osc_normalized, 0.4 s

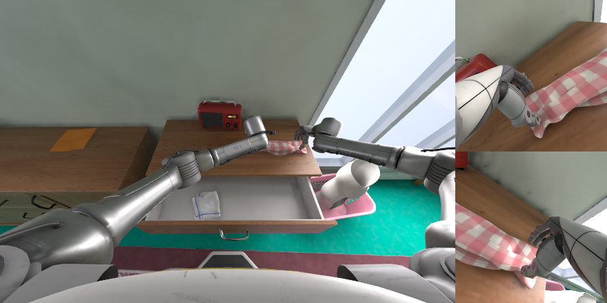R 713 -402 901, 0 6 -100, 100 -7 0, 58, tips 13 14 134, 25 87 135, 7 88 135, -11 88 131. L 727 -147 902, 0 -5 -100, -100 7 0, 58, tips 13 -14 134, 25 -88 135, 7 -88 135, -11 -89 132. Base. Head 0 50. Camera 134 -4 1530, 63 0 -77, 0 -100 0

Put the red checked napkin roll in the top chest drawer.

[-0.005, 0.001, -0.136, 0.000, 0.000, 0.000, -0.11, 0.000, 0.000, 0.000, 0.000, 0.000, 0.000, 0.000, 0.000, 0.000, 0.000, 0.000, 0.000, -0.002, -0.004, -0.139, 0.006, 0.003, -0.015, -0.11, 0.000, 0.000, 0.000, 0.000, 0.000, 0.000, 0.000, 0.000, 0.000, 0.000, 0.000, 0.000, 0.000, 0.000, 0.000, 0.000, 0.000]
